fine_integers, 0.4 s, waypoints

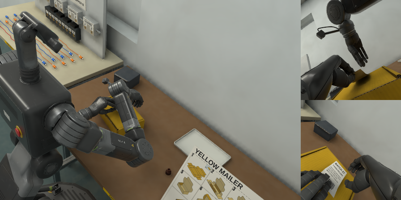R 467 -27 131, 7 1 -100, 99 13 7, 30, tips 15 25 124, 21 69 125, 4 70 125, -13 70 121, -27 72 109. L 408 21 114, 87 -14 -47, -47 1 -88, 0, tips 16 -41 123, 22 -51 126, 4 -52 125, -12 -48 120, -28 -49 110. Base. Camera -322 -838 1171, 57 49 -66, 73 -68 12
46684,-2688,13076,20443,23290,858,2992,1525,2455,12396,2086,6942,12526,391,6951,12512,-1272,7022,12128,-2724,7242,10917,40795,2127,11393,-15097,16678,-10605,0,1555,-4082,12347,2159,-5070,12572,428,-5241,12486,-1249,-4826,12050,-2786,-4945,10967,0,0,0

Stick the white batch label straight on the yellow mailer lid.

46872,1584,9861,20895,23115,492,2997,1536,2424,12402,2085,6976,12536,389,6995,12515,-1274,7016,12132,-2725,7225,10917,40186,2330,9468,-15105,16680,-10583,0,1759,-5492,11820,2025,-4105,12188,450,-4767,12265,-1249,-4837,12037,-2792,-4940,10968,-11,-1,2
